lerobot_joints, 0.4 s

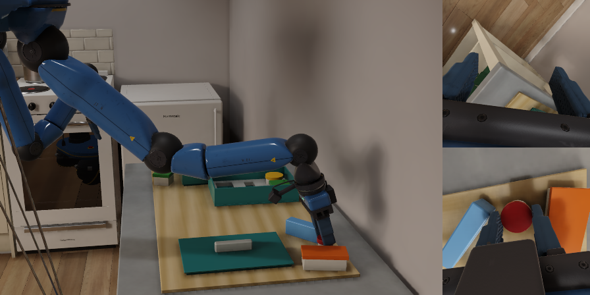R joints 48 43 57 5 -84 -18, 532 -694 56, 26 -15 -95, -50 -86 0, 41. L joints 11 9 126 0 -114 -98, 496 299 126, 35 7 -93, 93 4 36, 94. Torso joints 643. Base. Camera -407 -1474 627, 60 75 -28, 78 -63 -1
{"right_j1.pos": 48.5, "right_j2.pos": 43.4, "right_j3.pos": 56.9, "right_j4.pos": 5.4, "right_j5.pos": -83.8, "right_j6.pos": -18.0, "right_grip.pos": 43, "left_j1.pos": 11.3, "left_j2.pos": 9.2, "left_j3.pos": 126.1, "left_j4.pos": -0.1, "left_j5.pos": -114.2, "left_j6.pos": -98.4, "left_grip.pos": 100, "t1.pos": 642.9, "forward.pos": 0.0, "left.pos": 0.0, "turn_left.pos": 0.0}

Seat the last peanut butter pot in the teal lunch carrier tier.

{"right_j1.pos": 48.3, "right_j2.pos": 43.9, "right_j3.pos": 59.5, "right_j4.pos": 5.1, "right_j5.pos": -87.0, "right_j6.pos": -17.6, "right_grip.pos": 59, "left_j1.pos": 11.2, "left_j2.pos": 9.2, "left_j3.pos": 126.1, "left_j4.pos": -0.2, "left_j5.pos": -114.3, "left_j6.pos": -98.4, "left_grip.pos": 100, "t1.pos": 643.1, "forward.pos": 0.0, "left.pos": -0.2, "turn_left.pos": 0.0}
